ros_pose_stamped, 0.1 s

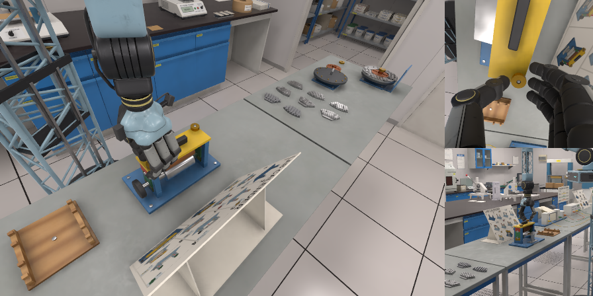R 481 -230 185, 0 0 -100, 93 -37 0, 33, tips 0 -29 176, 30 27 178, 0 27 178, -30 27 178. Camera 700 -562 626, -8 70 -71, 97 20 9
pose: {position: {x: 0.4813, y: -0.2304, z: 0.1849}, orientation: {x: 0.826, y: 0.563, z: 0.002, w: 0.001}}
gripper: {position: 0.0328}
thumb: {thumb_x: 0.0000, thumb_y: -0.0289, thumb_z: 0.1758}
index: {index_x: 0.0303, index_y: 0.0265, index_z: 0.1777}
middle: {middle_x: 0.0000, middle_y: 0.0272, middle_z: 0.1780}
ring: {ring_x: -0.0303, ring_y: 0.0272, ring_z: 0.1778}

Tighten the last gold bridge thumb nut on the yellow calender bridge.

pose: {position: {x: 0.4814, y: -0.2305, z: 0.1847}, orientation: {x: 0.669, y: 0.744, z: 0.002, w: 0.000}}
thumb: {thumb_x: 0.0000, thumb_y: -0.0288, thumb_z: 0.1759}
index: {index_x: 0.0303, index_y: 0.0262, index_z: 0.1776}
middle: {middle_x: 0.0000, middle_y: 0.0278, middle_z: 0.1780}
ring: {ring_x: -0.0303, ring_y: 0.0273, ring_z: 0.1777}
